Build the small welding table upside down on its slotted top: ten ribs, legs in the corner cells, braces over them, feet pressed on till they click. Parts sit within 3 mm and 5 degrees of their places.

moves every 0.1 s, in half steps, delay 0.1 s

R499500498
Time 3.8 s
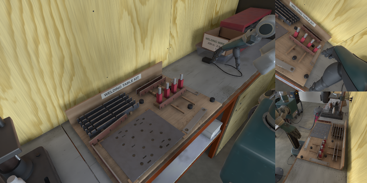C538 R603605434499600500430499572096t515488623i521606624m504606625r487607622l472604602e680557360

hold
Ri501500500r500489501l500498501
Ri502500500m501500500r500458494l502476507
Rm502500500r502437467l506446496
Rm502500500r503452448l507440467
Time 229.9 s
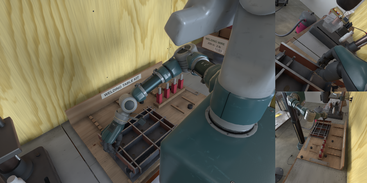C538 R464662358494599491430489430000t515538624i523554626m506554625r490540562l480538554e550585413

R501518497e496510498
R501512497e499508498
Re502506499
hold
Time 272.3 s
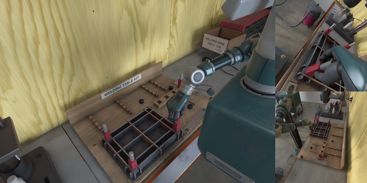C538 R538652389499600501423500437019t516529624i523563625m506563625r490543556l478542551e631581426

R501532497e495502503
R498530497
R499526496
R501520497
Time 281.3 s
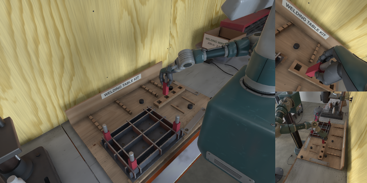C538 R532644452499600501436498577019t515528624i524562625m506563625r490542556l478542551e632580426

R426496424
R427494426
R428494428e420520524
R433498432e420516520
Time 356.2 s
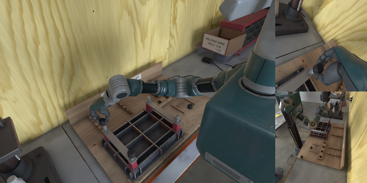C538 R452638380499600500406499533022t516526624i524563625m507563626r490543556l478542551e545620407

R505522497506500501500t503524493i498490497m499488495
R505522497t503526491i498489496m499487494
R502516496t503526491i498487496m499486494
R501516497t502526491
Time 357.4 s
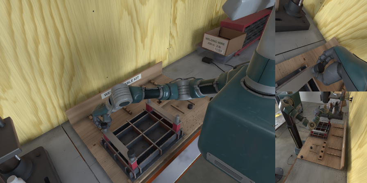C538 R452646380497600503406497533019t517527624i524562625m504561625r490543556l478542551e548623407

hold
R502526499t503535485
R502530499
hold
hold
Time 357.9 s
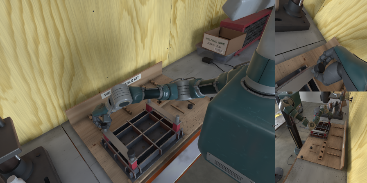C538 R452646380497600503406496533019t516527624i523562625m503560624r490543556l478542551e548623407

R502528499
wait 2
R503518498t501519495i499491498m501492497
R503512498499500498500t499500500i500499500m500499500
R502506499500500500500t500499500i500501500m500501500
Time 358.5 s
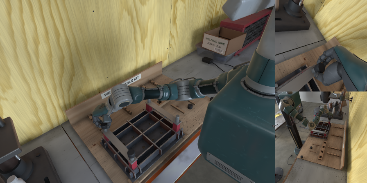C538 R452646380498600503406497533020t517527624i524563625m503561624r490543556l478542551e548623406

R503502498t500499500i500502500m500501500
R502496496t500499500i500502500m500502500
R502496496t500498500i499502500m500503500
Rt499493500i499508500m500511501r500498504l501498502
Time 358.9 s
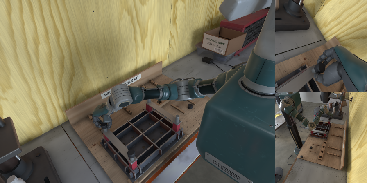C538 R453647380498600503406497533025t516524624i524565625m503563624r490543556l478542551e548623407

Rt499495500i500508500m502510501r500499503l500499503
Rt499498500r500498506l500498505
R501496497m502502500r500499505l500499504
R501484497r500500504
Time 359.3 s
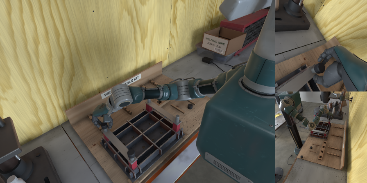C538 R453646380498600503406497533039t515519624i524573625m505573625r490541561l478540555e549623407

R501468497r500500502l501500502
R499462496r500500502
R499466496m501501500l500500502
R501480497r500500502
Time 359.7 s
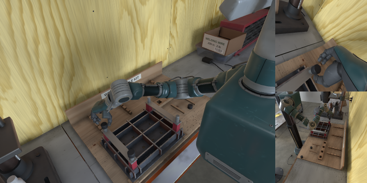C538 R453639380497600503406497533039t515519624i524574625m506573625r490541565l479539558e546620407

Rl500500501
hold
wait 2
R499500498497500499500t500503500i500497500m500497500
R498500497494500499500t500505500i500495500m500495500
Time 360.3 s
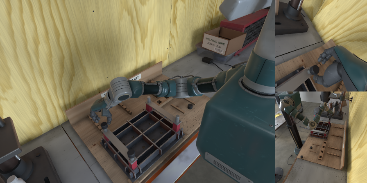C538 R453638380498600503406497533039t515520624i524573625m507574625r490541566l478539559e546620408

R499500496496500498500t500505500i500495500m500495500
Rt500504500i500495500m500495500
Rt500504500i500495500m500495500
Rt499504500i500495500m500495500
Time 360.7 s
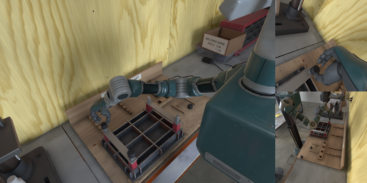C538 R453638380499600500406499533025t516526624i524566625m507567625r490541566l478539559e546620407

Rt499504500i500495500m500495500
Rt500504500i500495500m500495500
Rt500504500i500495500m500495500
Rt500504500i500495500m500495500
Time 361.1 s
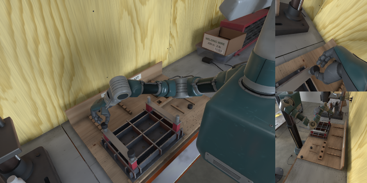C538 R453638380499600500406499533014t515531624i524560626m507560625r490541566l478539559e546620407

Rt500505500i500494500m500495500
Rt500505500i500494500m500494500
Rt500505500i500494500m500494500
Rt500505500m500495500
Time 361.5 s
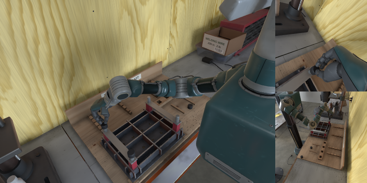C538 R453638380499600500406499533003t515536624i524554626m507554626r490541566l478539559e546620407

Rt500505500
Rt500505500
Rt500507497i499496498m499496498r500500499
Rt501514495i498493497m499493496r500500497l501500498
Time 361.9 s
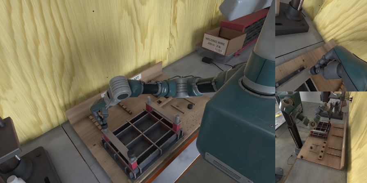C538 R453638380499600500406499533000t515541625i524551626m507551626r490541566l478539559e546620407

Rt501510496i498495498m499495497
Rt501504499i499498499m500498499r500500497l501501497
R501502497t500502499i499498499m500499499r500500497
R501508497r500500497l500500498
R501516497r500501498l500500498
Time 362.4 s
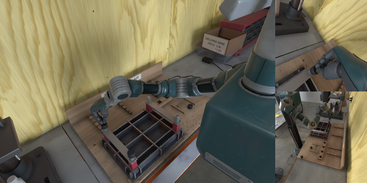C538 R453639380499600500406499533000t515542624i523550625m506550625r490541562l479540556e546620407

R499516498
R499514498
R501518497t502513496i499494498m499494497l500500501
R501524497t503524489i497488495m499488494l500500501
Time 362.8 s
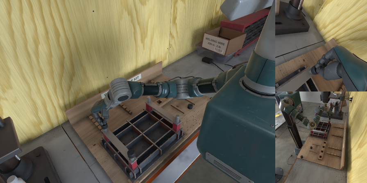C538 R453640380498600500406498533000t515542624i523550625m506550625r491542560l479540554e547621407

R501530497t505532483i495484492m499484491r499500498l500501499
R502532499l500501498
Rt505527485m501489493r500501497
Ri495488494l500501498
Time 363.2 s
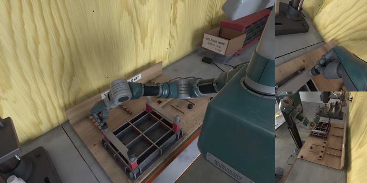C538 R452641380497600500406497533000t515548622i524547624m505545623r490542559l478541554e547622407

R505530497r500501498
Rl500500498
Ri495487493
R506534498
R505536497
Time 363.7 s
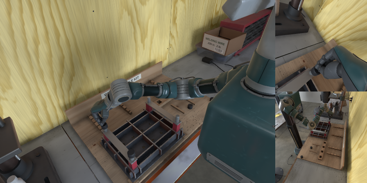C538 R452641380496600500406497533000t515548622i524547624m505546623r490543556l478542551e547622407

R505536497
Ri495488494
hold
hold
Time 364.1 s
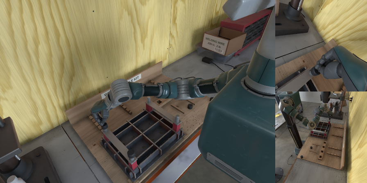C538 R452641380496600500406496533000t515548622i524546624m505546623r490543556l478542551e547622407

R505522497
R505506497e499494506
R503494498
R503482498m499489493
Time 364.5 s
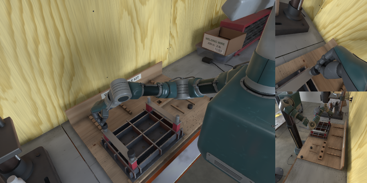C538 R452641380498600500406498533000t515548622i524547624m505546623r490543556l478542551e546621408

R504480495
Rt503522488i495488494m499490494
Rt503525485i494486493m499489493
hold
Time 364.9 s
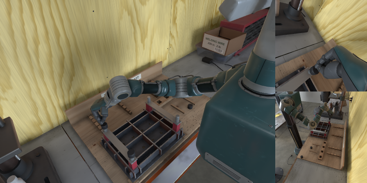C538 R453638380499600500406499533000t516548622i524549625m506546623r490543556l478542551e546620408

Rt502518490i497487494m499492495r500501498l500501499
Rt501510495i498493497m500496498l500501498
R501490497t500505496i498497499m499500499r500500499l500500499
R503470498t497488501i500510502m500515503r500498504l500500502
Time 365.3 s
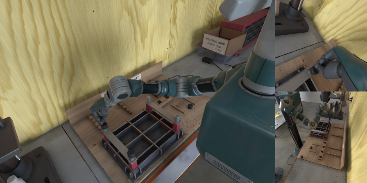C538 R453638380499600500406499533000t517548622i526549625m506546623r490543555l478542550e546620408

R521466506500496500500t498469502i501529502m500529504r500497509l501497507
R552480521500490500500t498467503i503533501m500532503r500498507l501497509
R578500535500488500500t499473501i500522500l501498507
R591512540500488500500t500487500i498509499m500510499r500500502
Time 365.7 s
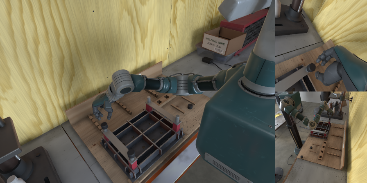C538 R458633382499600500405499530036t514523624i527574627m505573627r490540562l478539556e549619411

R596520540500488500500r500500502e606508540
R595522538499486498500i498501499r500500502
R593520539499486498500t501500500r500500502
R593520539500486500500
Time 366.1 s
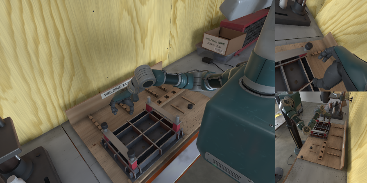C538 R478637392498600500402498521058t514510624i525583626m505583626r490540564l479539559e571621420

R596522540502486499500i499499499m501500499
R596522540501486497500t501501501
R596520540499486498500
R596520540500486500500
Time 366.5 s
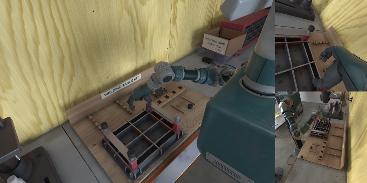C538 R501642402499600500400499509057t515511624i523582625m506583625r490540566l479539559e605616424

R594522541500486500500
R594522541500486500500
R596520540500488500500
R596520540499488498500
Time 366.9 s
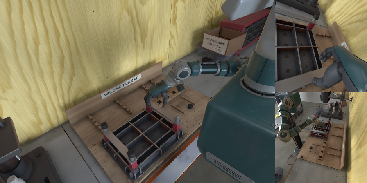C538 R519646411498600500400498500056t515511625i523582625m506583625r490540566l479539559e625605422

R596520540499486498500
R594522541500486500500
R594522541500486500500
R594520541502486499500
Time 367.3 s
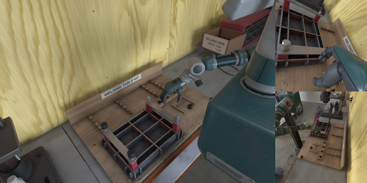C538 R542651421498600500401498489056t515511625i523582625m506583625r490540566l479539559e646579416

R594520541502486499500
R596520540500486500500
R596520540500486500500
R595520538500486500500
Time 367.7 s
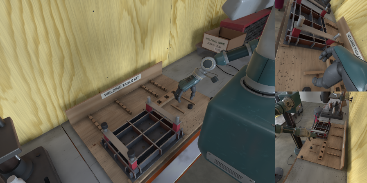C538 R560655430499600500402499480056t515511625i523582625m506583625r490540566l479539559e649565412

R593520539500486500500
R593518539500486500500
R593520539500484500500
R593520539502484499500
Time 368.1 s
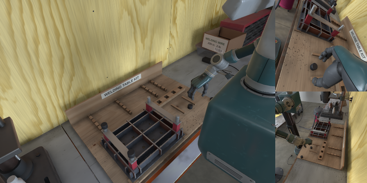C538 R581659439499600500404499471056t515511625i523582625m506583625r490540566l479539559e652560409

R592520537502486499500
R589520537500486500500
R573524531499488498500
R549530520501492497500
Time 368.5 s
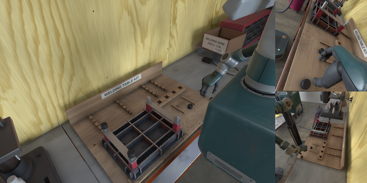C538 R601664448499600500408499461056t515511625i523582625m506583625r490540566l479539559e652561409

R524526508502494499500
R507512500
hold
hold
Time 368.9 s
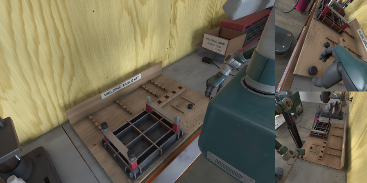C538 R608669452499600501410499457056t515511625i523582625m506583625r490540566l479539559e651565410

R501512497t500504499i500495500m500495500
R503524498499500498500
R503530498t500504500i500495500m500495500
R501528497t500504500i500496500m500495500
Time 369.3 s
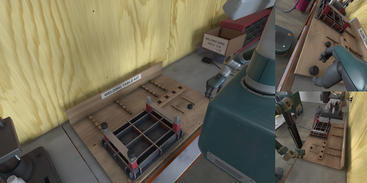C538 R609672452500600500410500457048t515515624i523578625m506579625r490540566l479539559e651568412

R501524497502500499500i500496500m500495500
R501520497t500504500i500496500m500495500
R501512497t500504500i500496500m500495500
R498504497t500504500i500496500m500496500
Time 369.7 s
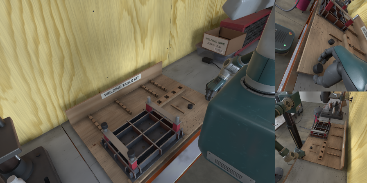C538 R609677452500600500410500457040t515518624i523573625m506573625r490540566l479539559e650571412

Rt500504500i500496500m500496500
Rt500503500i500496500m500496500
Rt500504500i500496500m500496500
Ri500496500m500496500
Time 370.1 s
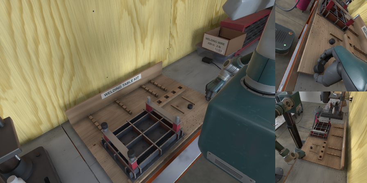C538 R609678451500600501410500457030t516523624i523568625m506568625r490540566l479539559e650571413

Rt499504500i500496500m500495500
Rt499499500i500496500m500501500
R499494498t500504499i500499500m500499499
R497474495500498500500t501511498i500498499m500496498r500500498l500500498
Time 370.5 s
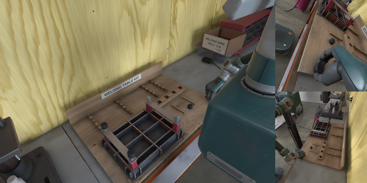C538 R609678452500600501410500457025t515524625i523564625m506565626r490540566l479539559e650571413

R489452488500494500500t502516496i499495498m500493497r500500497l501500497
R465444466500486500500t501512497i499495498m500494498r500500497
R438448443500480500500i499494498m500493498r500500497l501501497
R424454433500476500500t501511497r500500497
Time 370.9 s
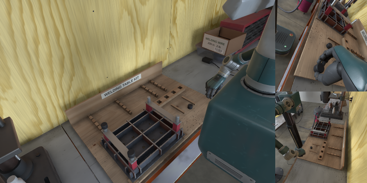C538 R606670449500600501412500452023t516527624i524565625m506565625r490540563l479539557e651565411

R423458431500476500500t501512497r500500497l500500498
R422458429498476501500t501513497i499494499r500500497l500500498
R422460429498476501500t501514497m499493498l500500498
R422460429500476500500r500501498l500501498
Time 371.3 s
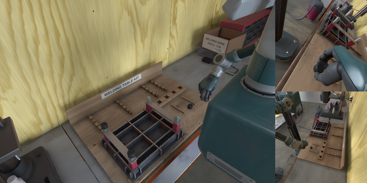C538 R587659432500600501424500435023t516527624i524565625m507564625r490540559l479540553e652561409

R421460428500476500500i499493498
R421460428498476501500t500514496i499492498m500492497r499501498l500501499
R422460429498476501500
R424460428500476500500t500515496r500501499l500501499
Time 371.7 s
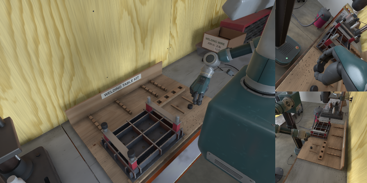C538 R570651417500600501436500423022t516527624i524564625m506564625r490541557l478541552e650568412

R421460428500476500500r500502499
R421460428498476501500t501516496
R422460429498476501500
R423460431500478500500e424580541
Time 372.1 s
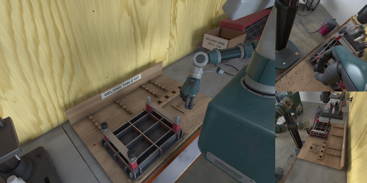C538 R556643404500600500450500414022t516527624i524564625m506564625r490543556l478542551e644580418

R427466433500478500500e413574539
R445484446500482500500
R464504464500488500500
R485508481498494501500
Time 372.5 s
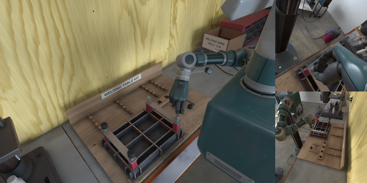C538 R540637390500600500465500406022t516527624i524564625m506564625r490543556l478542551e623599426

hold
R501500497
hold
hold
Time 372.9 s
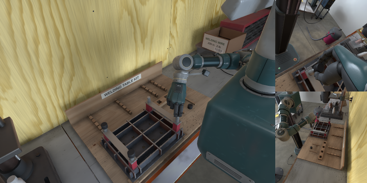C538 R539638389500600500466499406022t516527624i524564625m506564625r490543556l478542551e623599426

hold
R500510500t501524492i498487496m500487495
R499520503499500498500t502532487i498483494m499484492
R499520503t502533487m499483492
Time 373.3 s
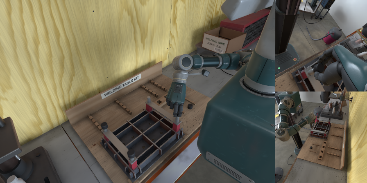C538 R539639389499600500466499406022t516527624i524564625m506564625r490543556l478542551e623600426

R499516498t502534486i497482493m499482492
R501516497
R501518497
R501520497
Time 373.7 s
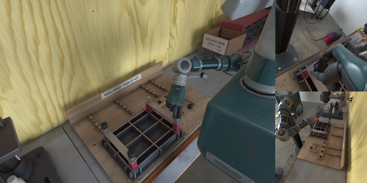C538 R539643389500600499466499406020t516528624i524563625m505563625r490543556l478542551e623601425

R499522496
R499522498
R499528498
Rt503534486i498484495
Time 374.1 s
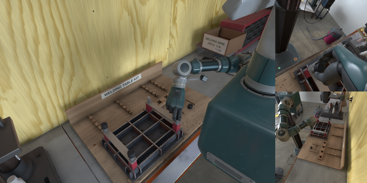C538 R539646389500600499466499406020t516528624i524563625m505562624r490543556l478542551e623602425

hold
hold
R502512499t502518494i498492497m501492497
R502506499t499500500i499500500m500499500
R499504498t500499500i499501500m500501500
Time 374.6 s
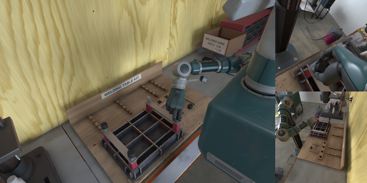C538 R539647389500600499466499406021t515527624i525562625m505562624r490543556l478542551e623602424

R499500498t500499500i500502500m499501500
Rt500499500i500502500m500502500
R501498497501500502500t500498500i500502500m500502500
Rt500494500i500508500m501509500r500499504l500499503
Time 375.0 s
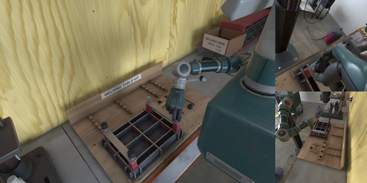C538 R539647389500600499466499406026t514524624i525565625m504565624r490543556l478542551e623602425

Ri499509500m501508501
Rt501497500i499506500m501506501r500498507l501498506
R501496497m501503500l500499503
R501476497500502500500t500494500i500506500m501507500r500501503l500500503
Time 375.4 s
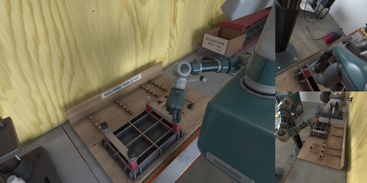C538 R539647389500600499466499406039t515519624i524574625m506573625r490541562l478540556e623602424

R504456502500504500500t500492500i500509500m500509500r500500502l500500502
R519450528500510500500r500500502
R535460553500518500500
R549488571502522499500m500501500r500499501l501500501
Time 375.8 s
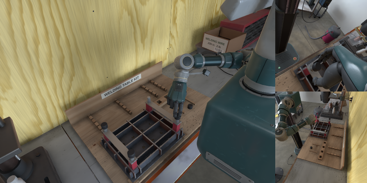C538 R543638396499600499459499409055t515512624i524582625m506582625r490541565l478540558e630594424

R554520577502522499500r500499501
R553538580500520500500
R550542579500520500500l500499501
R552544578502520499500
